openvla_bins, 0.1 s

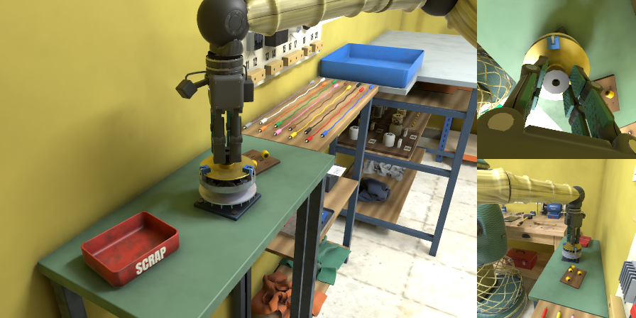R -23 -20 750, 0 89 45, -14 -45 88, 32. Camera 1294, -1 -89 -46

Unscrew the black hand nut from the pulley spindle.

128 128 128 128 127 128 0
